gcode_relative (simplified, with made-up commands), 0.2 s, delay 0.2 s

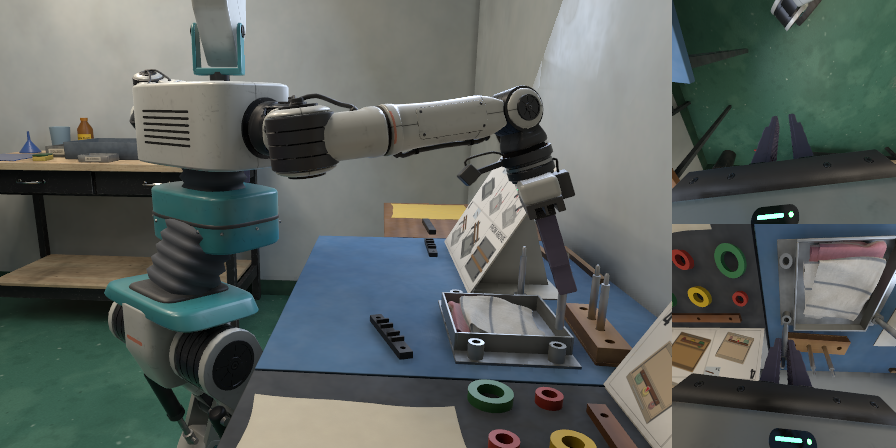R 132 -716 929, 16 -31 -94, 89 45 0, 11. L 332 276 929, 15 20 -97, -79 62 1, 19. Base. Camera -621 -933 1180, 73 64 -23, 66 -75 0

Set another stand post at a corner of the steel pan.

T1 G91 G1 X0.0 Y0.0 Z0.0 A0.0 B0.0 C0.0 S0.0
